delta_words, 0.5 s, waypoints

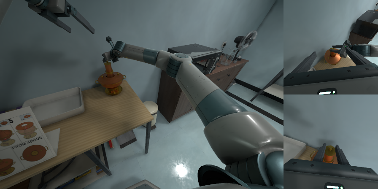R -276 299 761, -59 49 64, 74 0 68, 40. L -318 76 595, 17 62 77, 98 0 -21, 128. Base. Camera 615, 0 66 75, 100 0 0

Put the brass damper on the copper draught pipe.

R right 86 up 37 near 41 tipaway 0 open 88 L right 0 tipaway 0 B500500500
